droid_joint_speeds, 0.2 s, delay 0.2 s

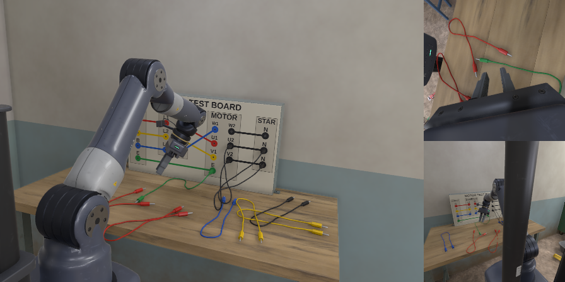R joints 4 48 61 24 90 -125, 558 59 101, -27 42 -86, 88 47 -5, 28. Torso joints 392. Base. Camera -459 -458 503, 92 30 -25, 32 -94 5

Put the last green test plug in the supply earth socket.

[-0.20, 0.05, -0.08, -0.27, 0.21, -0.42, 0.74, 0.000, 0.000, 0.000, 0.00]
